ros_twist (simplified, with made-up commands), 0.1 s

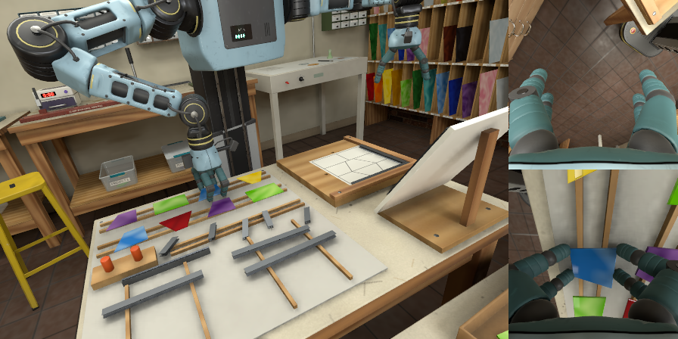R 234 -283 854, 0 0 -100, 98 -19 0, 50, tips 19 -33 117, 19 33 117, -19 33 117, -19 -33 116. L 396 336 1040, 0 0 -100, -86 -51 0, 112, tips 19 66 131, 19 -66 131, -19 -66 131, -19 66 131. Base. Camera 818 -554 1211, -74 52 -43, 62 77 -13

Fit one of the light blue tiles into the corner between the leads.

right_twist: {linear: {x: -0.003, y: 0.003, z: 0.073}, angular: {x: 0.00, y: 0.00, z: 0.00}}
right_gripper: {position: 0.035}
right_thumb: {thumb_x: 0.000, thumb_y: 0.000, thumb_z: 0.000}
right_index: {index_x: 0.000, index_y: 0.000, index_z: 0.000}
right_middle: {middle_x: 0.000, middle_y: 0.000, middle_z: 0.000}
right_ring: {ring_x: 0.000, ring_y: 0.000, ring_z: 0.000}
left_twist: {linear: {x: 0.000, y: 0.000, z: 0.000}, angular: {x: 0.00, y: 0.00, z: 0.00}}
left_gripper: {position: 0.112}
left_thumb: {thumb_x: 0.000, thumb_y: 0.000, thumb_z: 0.000}
left_index: {index_x: 0.000, index_y: 0.000, index_z: 0.000}
left_middle: {middle_x: 0.000, middle_y: 0.000, middle_z: 0.000}
left_ring: {ring_x: 0.000, ring_y: 0.000, ring_z: 0.000}
cmd_vel: {linear: {x: 0.000, y: 0.000}, angular: {z: 0.00}}
